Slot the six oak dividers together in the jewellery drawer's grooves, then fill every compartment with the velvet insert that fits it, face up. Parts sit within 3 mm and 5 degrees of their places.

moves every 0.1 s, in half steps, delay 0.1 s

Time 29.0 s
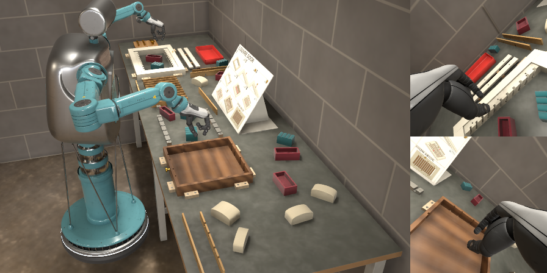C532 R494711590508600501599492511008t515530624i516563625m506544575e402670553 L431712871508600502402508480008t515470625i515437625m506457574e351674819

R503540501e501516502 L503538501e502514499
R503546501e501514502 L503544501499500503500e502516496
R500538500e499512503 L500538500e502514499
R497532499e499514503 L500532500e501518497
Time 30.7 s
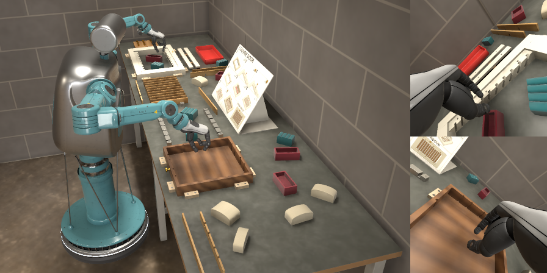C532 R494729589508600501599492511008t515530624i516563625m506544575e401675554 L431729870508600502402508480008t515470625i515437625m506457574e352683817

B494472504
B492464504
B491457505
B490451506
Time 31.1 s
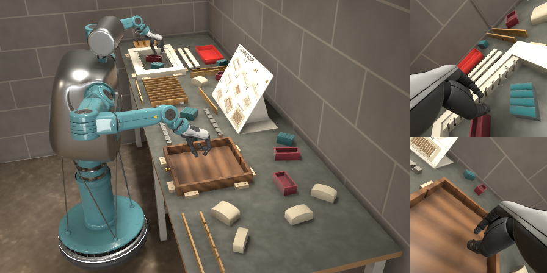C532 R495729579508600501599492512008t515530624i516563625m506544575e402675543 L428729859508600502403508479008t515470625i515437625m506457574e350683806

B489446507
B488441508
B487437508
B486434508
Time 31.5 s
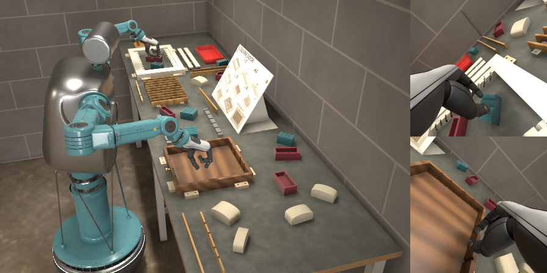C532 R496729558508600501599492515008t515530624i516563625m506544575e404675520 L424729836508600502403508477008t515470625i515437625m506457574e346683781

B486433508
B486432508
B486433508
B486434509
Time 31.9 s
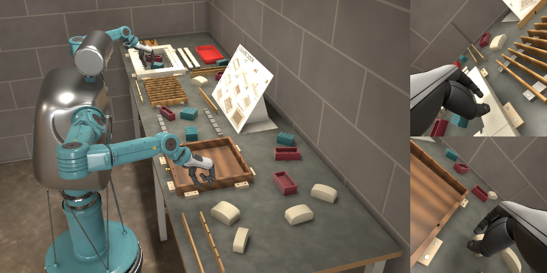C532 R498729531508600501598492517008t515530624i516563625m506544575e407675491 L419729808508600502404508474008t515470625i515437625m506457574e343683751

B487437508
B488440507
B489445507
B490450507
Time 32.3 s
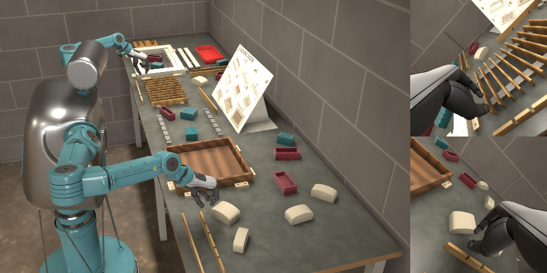C532 R501729506508600501598492519008t515530624i516563625m506544575e411675463 L415729780508600503404508472008t515470625i515437625m506457574e340683722

B491457506
B492464504
B494471503
B495479503
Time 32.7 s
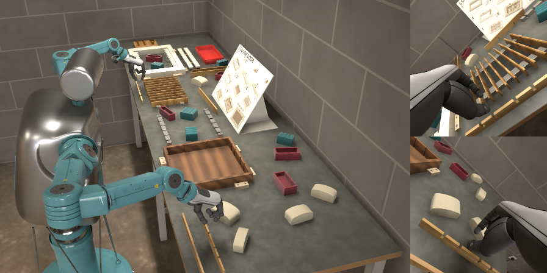C532 R503729488508600502597492521008t515530624i516563625m506544575e414675444 L412729761508600503405508470008t515470625i515437625m506457574e339683701

B497487502
hold
hold
hold
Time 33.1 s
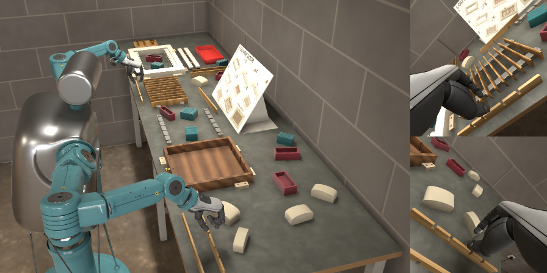C532 R504729482508600502597492522008t515530624i516563625m506544575e415675438 L411729755508600503405508470008t515470625i515437625m506457574e338683695

hold
hold
hold
hold
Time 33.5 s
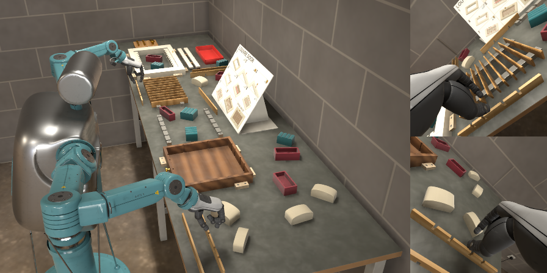C532 R504729483508600502597492522008t515530624i516563625m506544575e415675438 L411729755507600503405508470008t515470625i515437625m506457574e338683695

L499518505
L499536510
L501548509
L500548504
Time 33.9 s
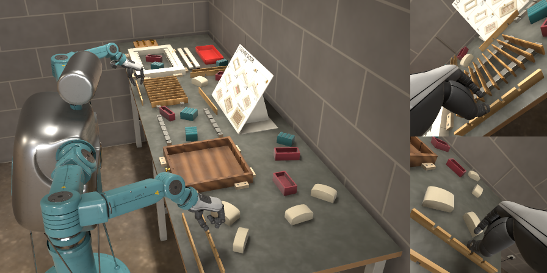C532 R504729483508600502597492522008t515530624i516563625m506544575e415675438 L411734757508600503405508470008t515470625i515437625m506457574e339684695

L500542500
L500532500t500496500i500503500
L500522500t500494500i501505500
L500514500t500494500i501505500
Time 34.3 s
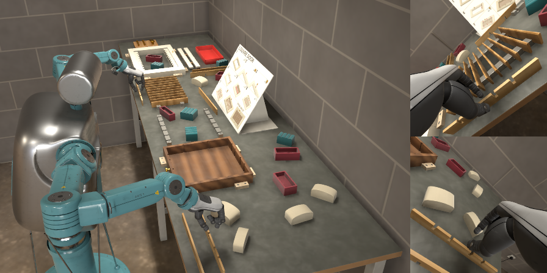C532 R504729483508600502597492522008t515530624i516563625m506544575e415675438 L411742757507600503405508470005t515468625i515438626m506457574e340686696

Lt500494500i501505500
Lt500494500i500505500
L500500500t500495500i500505500
Lt500498499i500502499
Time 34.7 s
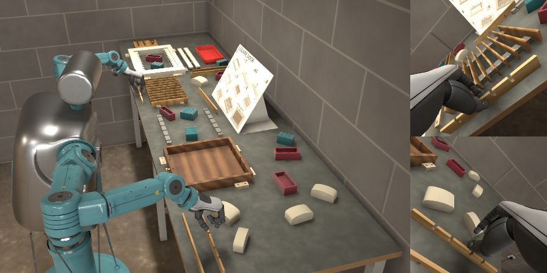C532 R504729483508600502597492522008t515530624i516563625m506544575e415675438 L411743757508600503405508470000t515462625i516443626m506457574e340686696

Lt500494497i501506497m500500499
L501498497t501490496i502510496m500500497
L508484486t501489496i502511496
L516468472m500500497
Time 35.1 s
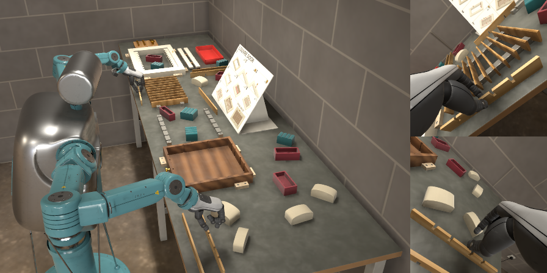C532 R504729483508600502597492522008t515530624i516563625m506544575e415675438 L412743756507600503405508470000t515461624i516445625m506457573e340686696

L529450451m500500497
L542438432m500500497
L552438415499500503500m500500497
L557446403
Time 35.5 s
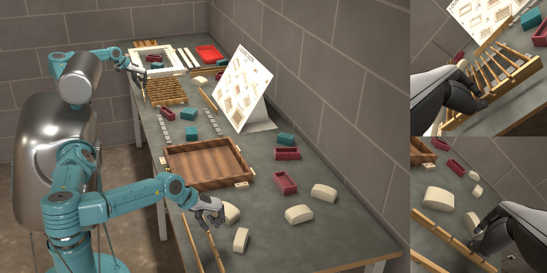C532 R504729483508600501597492522008t515530624i516563625m506544575e415675438 L419732745507600503405508470000t515461624i516445625m506456569e337682694

L561468398m500500497
L563488397500500500500
L563500397m500500497
L561500398500502500500e528516516
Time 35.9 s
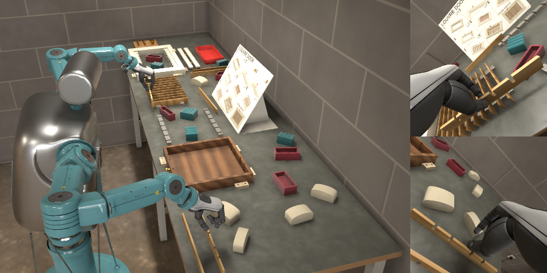C532 R504729483508600501597492522008t515530624i516563625m506544575e415675438 L431726723506600504405506470000t515461624i516445625m506456566e336677693

L561500398m500499497
L561500398498500501500
L563502397
L563500397
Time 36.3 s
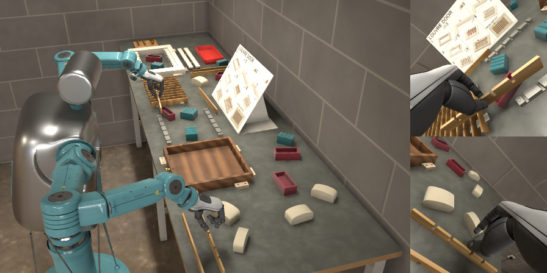C532 R504729483508600501597492522008t515530624i516563625m506544575e415675438 L444726701505600504405505470000t515461624i516445625m506455563e344682697

L561500398501500502500
L561500398
L562500400
L562500400e635560487
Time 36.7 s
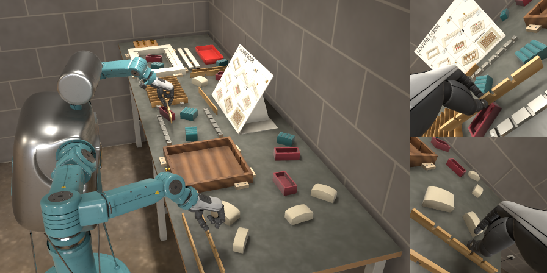C532 R504729483507600501597492522008t515530624i516563625m506544575e415675438 L457726679504600504405505470000t515461624i516445625m506455563e365696702

L562500395501502502500e637546474
L562500395e637534458
L560500396501500502500e628524450
L561500398501500502500
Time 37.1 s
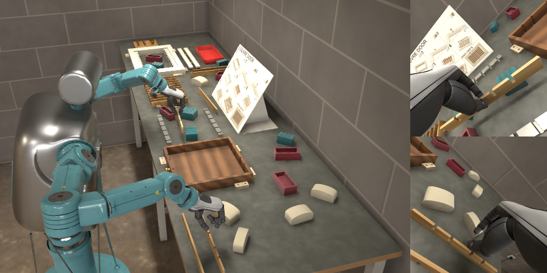C532 R504729483508600501597492522008t515530624i516563625m506544575e415675438 L470726658503600505404504471000t515461624i516445625m506455563e394707697

L563500397
L562500395e602498428
L560500396501502502500e589476430
L561500398e582472425
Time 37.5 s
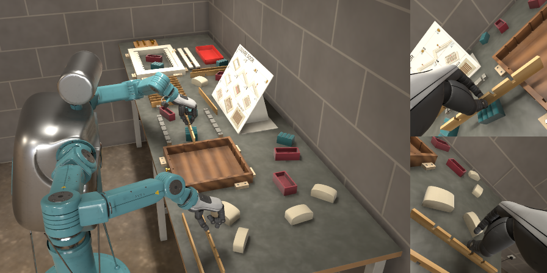C532 R504729483507600501597492522008t515530624i516563625m506544575e415675438 L483726636502600505404503471000t515461624i516445625m506455563e418709683

L561500398e574480416
L561500398500500500500
L561500398
L559502399498502501500e551462408
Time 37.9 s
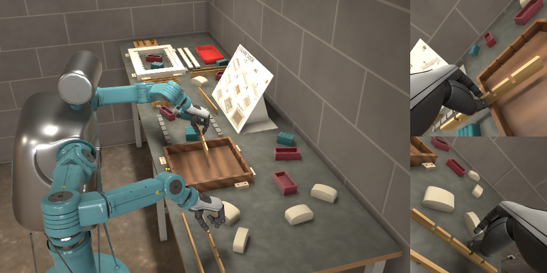C532 R504729483508600501597492522008t515530624i516563625m506544575e415675438 L496726614500600506404502471000t515461624i516445625m506455563e434704665

L557500403500502500500e540440417
L552498415500500500500e531450418
L540502433
L529506454
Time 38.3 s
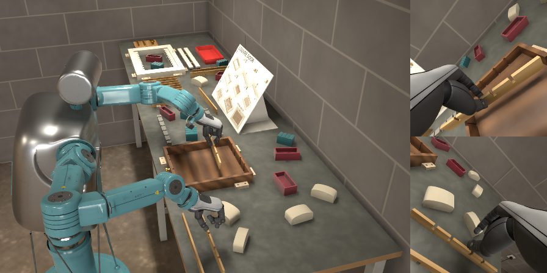C532 R504729483508600501597492522008t515530624i516563625m506544575e415675438 L507726594499600507404501471000t515461624i516445625m506455563e443695646

L517504477
L505502493
hold
hold
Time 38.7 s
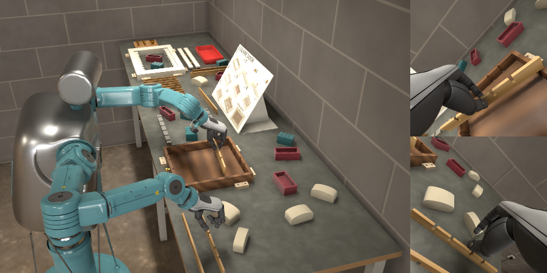C532 R504729483508600502597492522008t515530624i516563625m506544575e415675438 L510727590499600506404501471000t515461624i516445625m506455563e445694638

R498518501 L498512501500496500500
R499536503 L498522501500492500500
R499548503 L498522501500492500500
R500548500 L499516503498494501500
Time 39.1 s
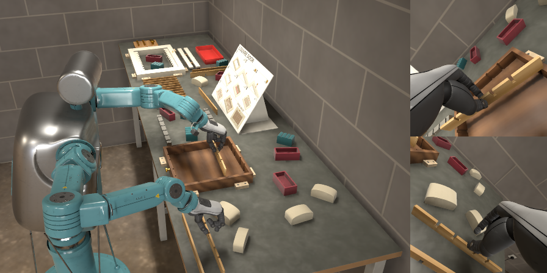C532 R504734483507600501597492522008t515530624i516563625m506544575e416676438 L510730590499600506405501468000t515461624i516445625m506455563e445696638

R498542501500502500500 L498508501498494501500e500498500
R500534500t500502500i500498500 L501504502500492500500e501488497
R500524500t500504500i500496500 L500502500500490500500e502484492
R500514500i500496500 L500500500500488500500t502490497e503486489
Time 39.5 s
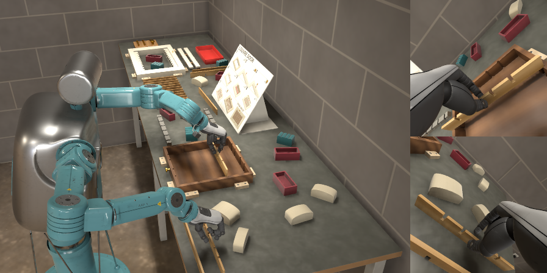C532 R504742483507600501598492521007t515531624i516562625m506543575e417678438 L510732590499600506407501463000t515461624i516445625m506455563e445696638

R500506500t499504500i500496500 L501500497503488501500
Rt499504500i500496500 L501502497505490501500e502484480
Ri501495500 L502504496503502501500e501480497
Rt500504500i500495500 L502506496497512499500e497482515
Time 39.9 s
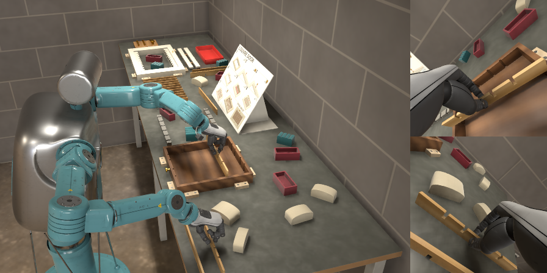C532 R504743483508600501597492521000t515536624i516557625m506543575e418678438 L510732590498600508410501456000t515461624i516445625m506455563e445693635

Rt500504500i500495500 L502508499492512498500
R500498500t501502499i501498499m500500499 L499506498492508498500
R500486500t501505498i501494497m500500498 L502506499495506499500
R500468500t501509496i502490495m500500497 L505504501497506499500
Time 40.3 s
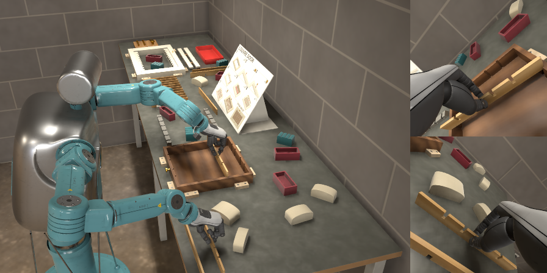C532 R503743483507600501598492521000t515537624i516555626m506544574e418678438 L510733590499600503407501463000t515461624i516445625m506455563e445691638

R500446500m500500497 L505504501
R500434500t501510497i501491497m500500497 L504502500499504498500
R500436500m500500497 L500504500500500493500
R500450500m500500497 L493506500499498487500
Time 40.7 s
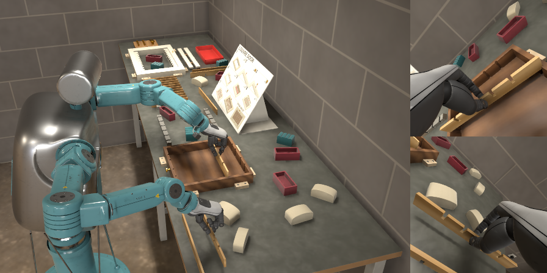C532 R503731483508600501597492521000t515538624i516554625m506544571e416676438 L511734590501600502406501466000t515461624i516445625m506455563e444692640

R502472499t501509497m500500497 L493506500
L497502499498498497500
R500498500m500500497
L499500498
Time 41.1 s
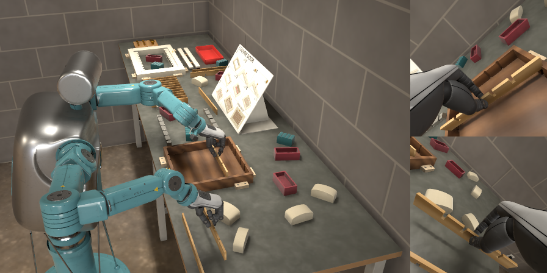C532 R504726483508600501598492521000t515538624i516554625m506544567e415675438 L510735590506600502407506464000t515461624i516445625m506455563e444693642

R498500501500498500500 L499502498
R499500510500490500500m500500497 L500508500502500499500
R497500523500480500500 L501516502
R495500535500468500500 L502520499502502499500t503489497i501509497
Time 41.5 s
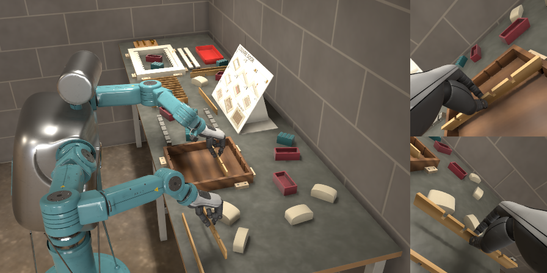C532 R503726485507600502596492526000t515538624i516554625m506544564e415675438 L510736590507600502407507464000t515461624i516445625m506455563e444694642

R493500543500460500500 L502522496
R491500549500454500500 L501524497
R490502552498452501500 L500528500t502492497i501507497
R491500553498452501500 L501520502t501498499i501503499
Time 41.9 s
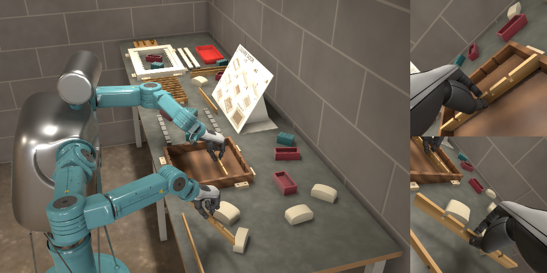C532 R501726494507600503584493553000t515538624i516554625m507544563e418679438 L510740590507600503407507465000t515461625i516445625m506455563e444696642

R491500553498452501500 Lt500501500i500499500
R490500552500452500500 Lt500501500
R489500553500450500500 Lt500502500i500498500
R489500553500450500500 Lt500502500i500498500
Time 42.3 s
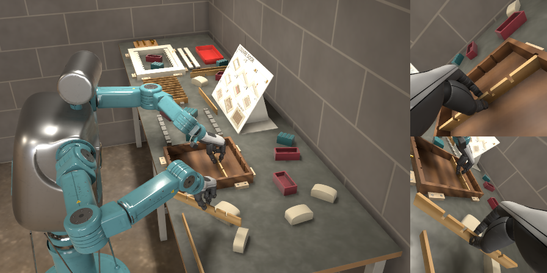C532 R499726505505600505561493579000t515538624i516554625m507544563e427689439 L510742590507600503407507465000t515463625i516443626m506455563e444698642

R491500553497452499500 Lt500506500i499494500m500500502
R491500553497452499500 Lt500506500
R490500554497452499500 L500496500m500501507
R490500554500452500500 L500472500m500501504e503478501
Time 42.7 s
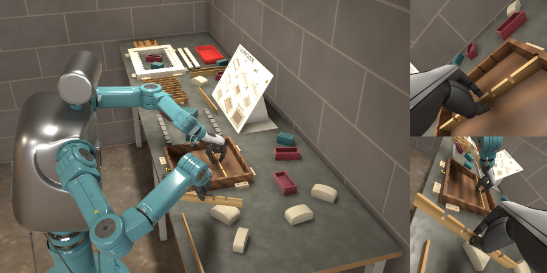C532 R497726517504600505528494596000t515538624i516554625m507544563e439703446 L510742590507600503407507465006t515468625i516438625m506455565e444697642

R491500553500452500500e556528549 L500448504m500502505e500466504
R490500552500452500500 L498452529m500501504e495472524
R489498553499452498500 L496470558e487486549
R490500554497452499500 L495488591500498500500m500500502e477496576
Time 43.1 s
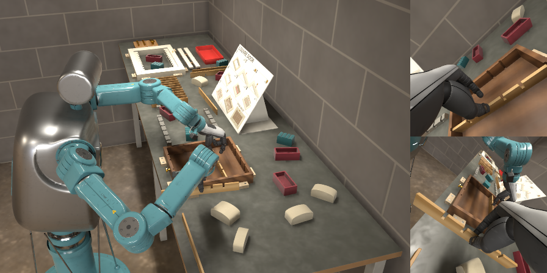C532 R495726528502600506493495600000t515538624i516554625m507544563e451709456 L510734594507600503407507465007t515469625i515437626m506458571e443692644

R490500554497452499500 L493496612m500499502e467500591
R490500554499452498500 L492500627e455504598
R490500554499452498500 L491500632e446504595
R491500553499452498500 L490500635m500500501e442504588
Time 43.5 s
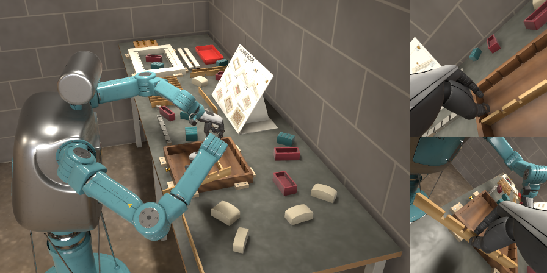C532 R493726539501600505459496591000t515538624i516554625m507544563e462712470 L509733618507600503407508464008t515469625i515437626m506457573e437692662

R490500554500452500500e537492564 L491500637e438504582
R490500554500452500500e533476557 L493500636e438502573
R489498553501452497500e529464555 L493500636500498500500e436502562
R490498552501452497500e526460557 L491500637e439502554
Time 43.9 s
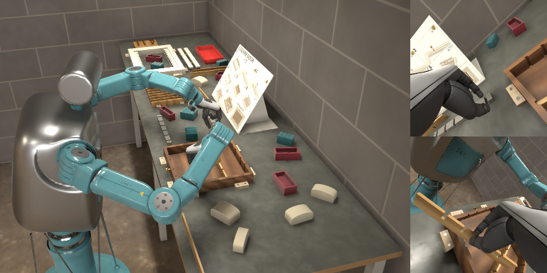C532 R491726551500600505429496571000t515538624i516554625m507544563e470710484 L507733647507600503407508464007t515469625i515437626m507457574e424693680

R490500552499452498500e523460560 L490500635e441502546
R490502554499452498500e521460564 L493502636e448502537
R490500554502452499500e518458568 L493500636e454502529
R489498553502452499500e513456571 L491500637e463502524
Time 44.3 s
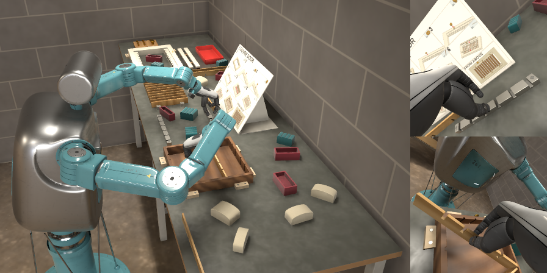C532 R489726562500600505409498541000t515538624i516554625m507544563e475701497 L506733676507600503407507464007t515469625i515437626m507457574e412693690

R490500552501452497500e507456577 L490498635e472500519
R491500553501452497500e502458580 L492500634e483500510
R490500554502454499500e497458583 L492500634e495500503
R489500550502456499500e492460583 L493500629502498499500
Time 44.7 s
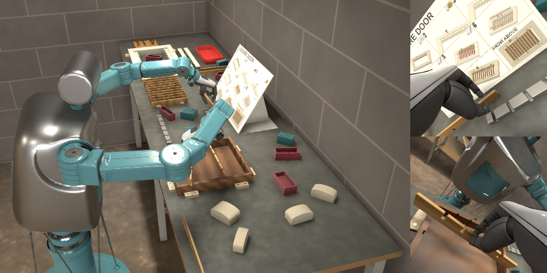C532 R487726574498600505400498507000t515538624i516554625m507544563e477692513 L504733704507600502407507463007t515469625i515437626m507457574e406694693

R491500544501458497500e486464575 L492500615
R494502534501468497500e488472563 L494500589
R496504525500478500500e488486544 L496502562
R498504513500488500500 L498500533
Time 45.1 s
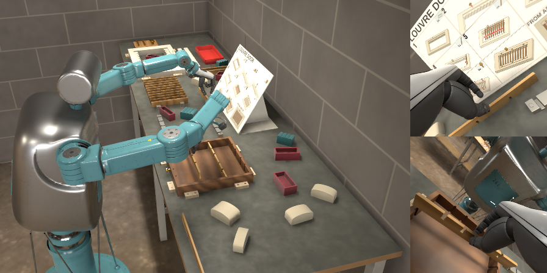C532 R485726582498600505402499480000t515538624i516554625m507544563e475685528 L502733727507600503407508463007t515469625i515437626m507457574e409693691

hold
L501498502
hold
hold
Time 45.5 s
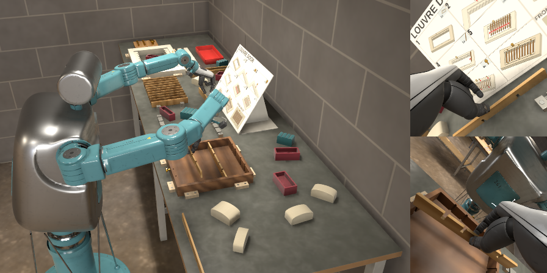C532 R485727583498600505403499476000t515538624i516554625m507544563e474684531 L502733729507600503408508463007t515469625i515437626m507457574e411693690

R501512502501504497500 L498512501
R501524502501508497500 L494526501
R501524502499508498500 L496536500
R500516500 L498536501
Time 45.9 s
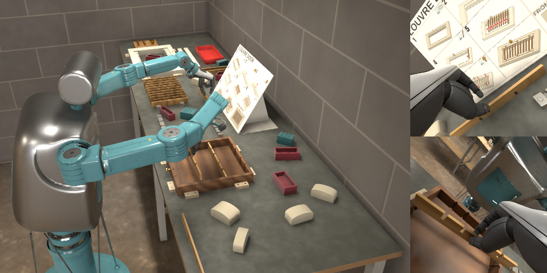C532 R485730583499600505402500480000t515538624i516554625m507544563e474685530 L502736729507600503407508463007t515469625i515437626m507457574e411694690

R500508500499506498500 L500530500
R500504500500508500500 L500524500t500496500i500503500
R500502500500510500500 L500516500t500494500i500506500
R500502500501512502500 L500512500t500494500
